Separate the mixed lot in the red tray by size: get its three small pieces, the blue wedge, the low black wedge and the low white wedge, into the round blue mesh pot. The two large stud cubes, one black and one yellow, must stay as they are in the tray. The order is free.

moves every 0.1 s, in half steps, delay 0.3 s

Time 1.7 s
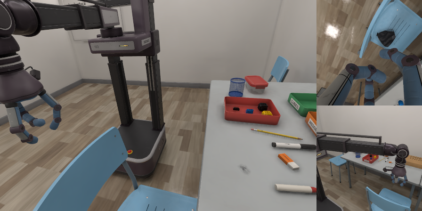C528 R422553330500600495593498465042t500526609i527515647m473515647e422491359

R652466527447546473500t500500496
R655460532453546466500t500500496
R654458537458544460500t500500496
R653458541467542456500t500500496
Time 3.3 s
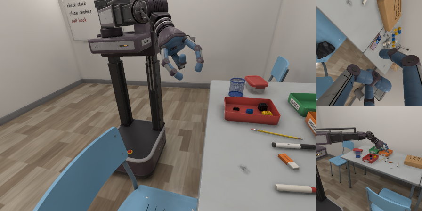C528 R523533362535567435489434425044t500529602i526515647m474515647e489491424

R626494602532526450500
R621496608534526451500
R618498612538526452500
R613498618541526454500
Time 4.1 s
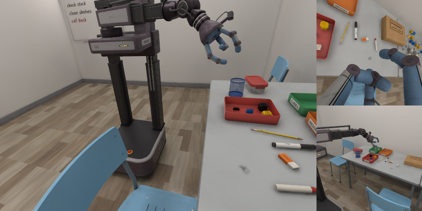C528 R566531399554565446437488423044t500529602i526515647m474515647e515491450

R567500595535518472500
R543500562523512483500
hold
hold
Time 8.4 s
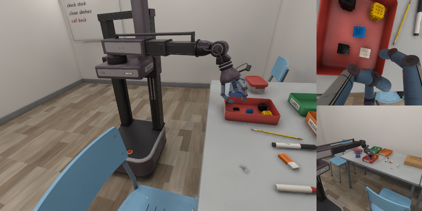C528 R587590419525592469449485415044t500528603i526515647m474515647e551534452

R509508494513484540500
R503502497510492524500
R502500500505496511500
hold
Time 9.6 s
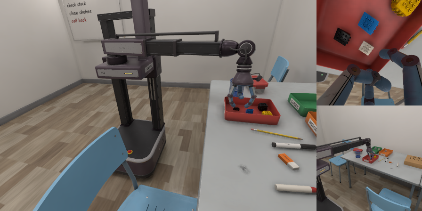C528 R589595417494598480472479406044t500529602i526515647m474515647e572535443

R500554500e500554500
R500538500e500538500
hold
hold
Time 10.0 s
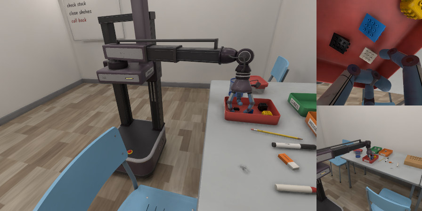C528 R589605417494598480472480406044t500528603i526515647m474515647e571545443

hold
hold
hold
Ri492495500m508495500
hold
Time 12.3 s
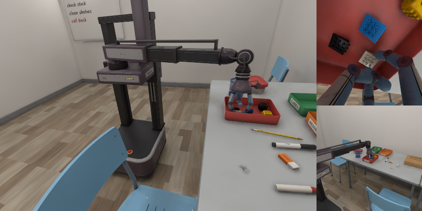C528 R589601417494598480472479406033t500528603i519510647m480510647e572539443

R500494500m518503495
hold
hold
hold
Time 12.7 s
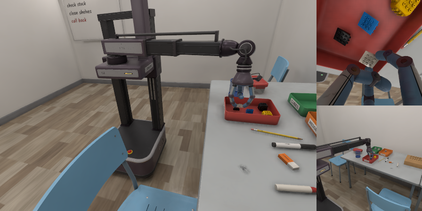C528 R589594417494598480472479406034t500528603i520511648m481512647e571534443

R504496516490486490500
R508490533479472480500
R514478560468456468500
R520466578461446464500
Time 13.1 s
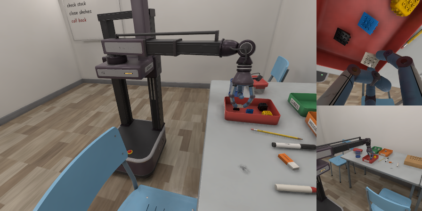C528 R589594417495598480472479406035t500529602i520512648m481516648e571534443

R526456597457440463500
R531446608455438465500
R535440619454436469500
R540436628455434475500
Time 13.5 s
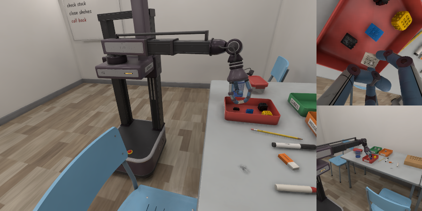C528 R593590426519592464492465407035t500528603i520512648m481516648e557534464

R544440638455434484500
R547450641455436494500
R549480643461440511500
R549508632467446528500
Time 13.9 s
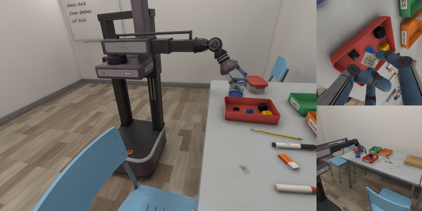C528 R600580446549575455517441421035t500529602i520512648m481516648e546534487

R539528600480462537500
R526534562490478539500
R511526528498492527500
hold
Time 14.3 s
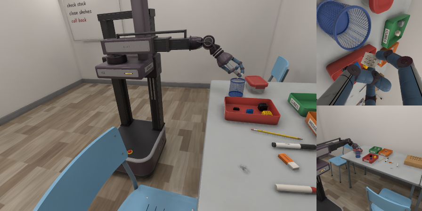C528 R608576470559569458546429447035t500528603i520512648m481516648e549534505

hold
hold
hold
R502512498506500507500
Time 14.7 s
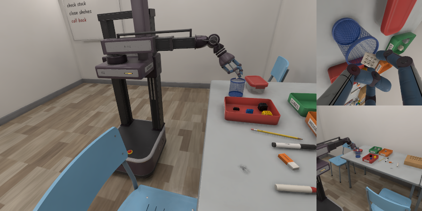C528 R610581476550576459559435452035t500529602i520512648m481516648e555534507

R502524498511500514500
R503528495514500517500
R503524497512500516500
R502514498509500510500
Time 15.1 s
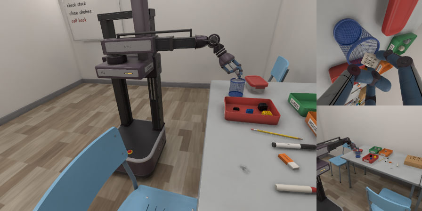C528 R610582476549578461560437451035t500528602i520512648m481516648e557534506

hold
hold
R498500500500500502500
hold
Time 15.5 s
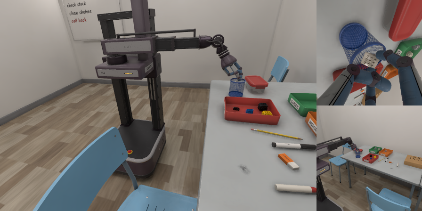C528 R611586476542584466565446447035t500528603i520512648m481516648e560534503

R500500500
Ri506504500m496503500
Ri508505500m493504500
Ri508504499m491505500
Ri507503499m493503500
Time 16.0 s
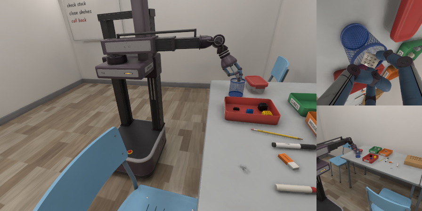C528 R610586476541585466566447447035t500529602i520512648m481516648e561534503

Ri501500500m498498500
Ri498499500m501496499
Rm502496499
Rm501497499
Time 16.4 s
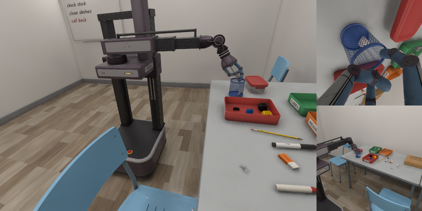C528 R610586476541585466566447447048t500528603i529516647m473521648e561534503

hold
hold
hold
hold
hold
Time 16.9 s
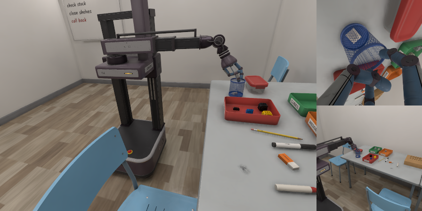C528 R610586476541585466566447447044t500528603i526515647m474516647e561534503

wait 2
R496480491499502480500
R493458479499506459500
R487438452505518439500
R485434425514530435500
R485456391527546449500
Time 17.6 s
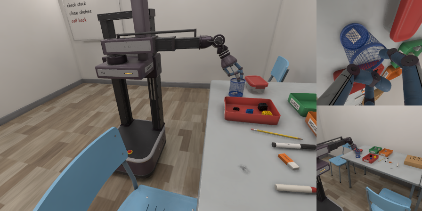C528 R611584475546582466562443447044t500528603i526515647m474516647e556534502

R485488370539556466500
R487524361549562489500
R487546363554564504500
R489560371557562516500
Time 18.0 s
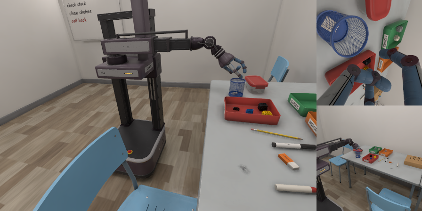C528 R608575461564567462529433431044t500529602i526515647m474516647e546534491

R489562381556562522500
R492560391556560528500
R492552403552560531500
R493538424545550527500
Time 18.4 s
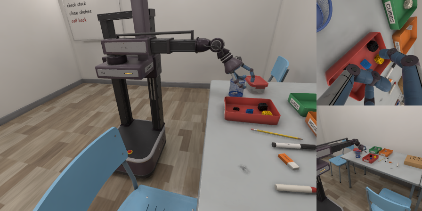C528 R606583438548580464499460409044t500528603i526515647m474516647e556534468

R496526448534538521500
R498514472519522512500
R499506488
hold
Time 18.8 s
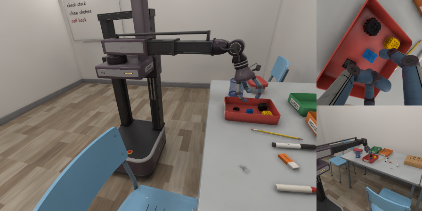C528 R604592422524595479472486405044t500529602i526515647m474516647e569534447

hold
hold
hold
R500510500e500510500
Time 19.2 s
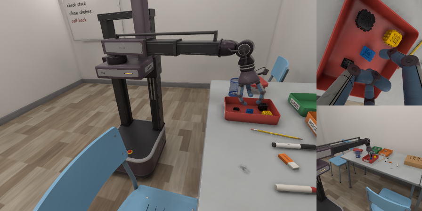C528 R604593420519597483466490406044t500529602i526515647m474516647e571534445

R500526500e500526500
R500544500e500542500
R500556500e502552500
R500556500e500556500
R500546500e500546500
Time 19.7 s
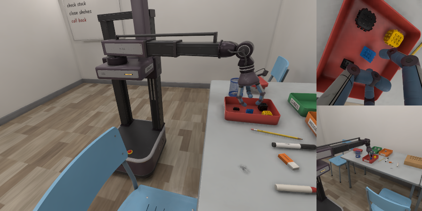C528 R604597420519597483466490406044t500528603i526515647m474516647e571537445

hold
hold
R498500500
hold
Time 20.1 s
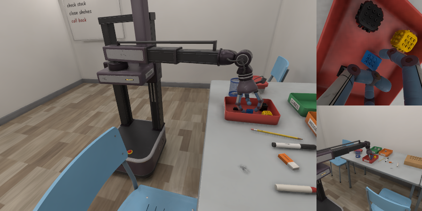C528 R604605420519597483466490406044t500529602i526515647m474516647e571546445

hold
hold
Ri492496500m508495500
Ri491495500m509495500
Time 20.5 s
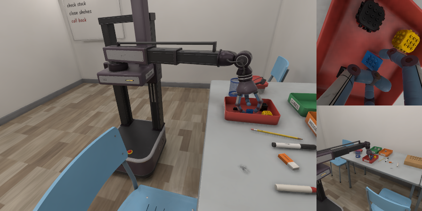C528 R604605420519597483466490406044t500528603i526515647m474516647e571546445

Ri491495499m508495499
Ri493496499m507496499
Ri489496497m511494497
Ri486496496m513495496
Ri484498495m515495495
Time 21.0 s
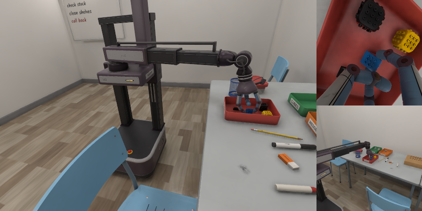C528 R604605420519597483466490406035t500528603i521510648m479511648e571546445

Ri482499493m517497493
Ri481501493m518498493
hold
hold
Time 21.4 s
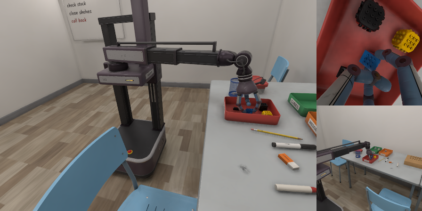C528 R604605420519597482466490406033t500529602i520509648m480509648e571546445

hold
hold
R500490500e500490500
R500474500e500474500
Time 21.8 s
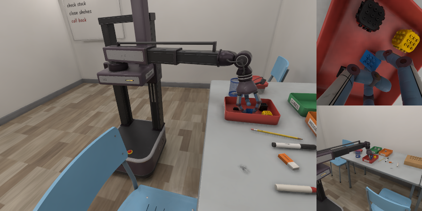C528 R604605420519597483466490406033t500528603i520511648m480509648e571546445

R500454500e500458500
R500442500e500448500
R500442500e500444500
R500454500e502454500
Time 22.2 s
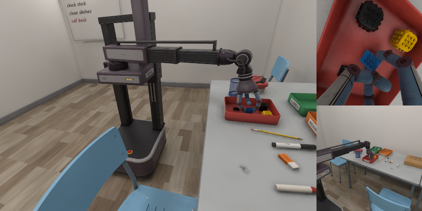C528 R604602420519597483466490406033t500529602i520512648m480509648e571542445

hold
R500490500
hold
hold
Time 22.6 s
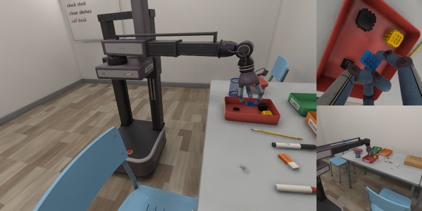C528 R604593420520597483466490406033t500528603i520512648m480509648e571534445

R500492516488488494500
R502484536475474487500
R503470565461458482500
R505460583452450480500
R506452597448444481500
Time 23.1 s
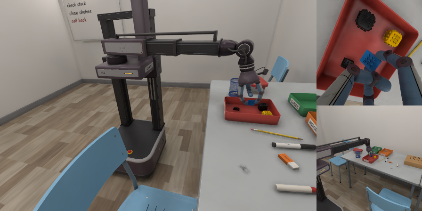C528 R604593421522596480469487406033t500529602i520512648m480509648e568534449

R506446607447442481500
R508444615447442483500
R509444619448442487500
R510450625447442494500
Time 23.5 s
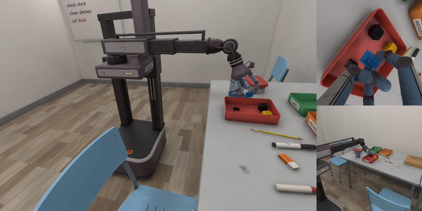C528 R605586435540585465495463407033t500528603i520512648m480509648e557534472

R511458629447442502500
R511480629453444517500
R513504618458452532500
R511524586472466539500
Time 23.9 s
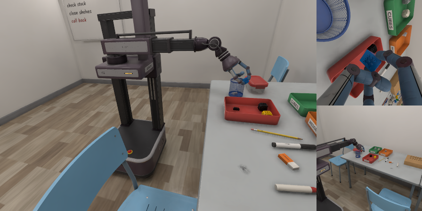C528 R607576456558569458522436426033t500528603i520512648m480509648e547534493

R508530554484480537500
R503522524493492524500
hold
hold
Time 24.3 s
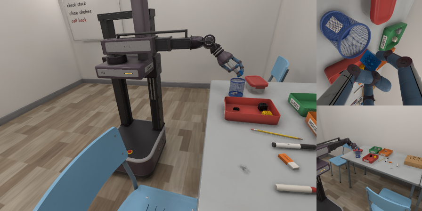C528 R609577474558570458550429451033t500529602i520512648m480509648e551534507

R500502500500500502500
R500502500
hold
R500504500502500502500
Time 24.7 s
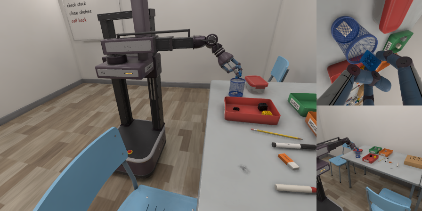C528 R609579476553573457557432454033t500528603i520512648m480509648e553534508

R502516500508500508500
R504532499515500519500
R504536499517500523500
R504532499517500521500
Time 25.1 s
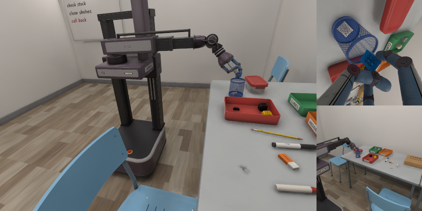C528 R609579476552574458558433453033t500529602i520512648m480509648e554534508

R500520498511500514500
hold
hold
hold
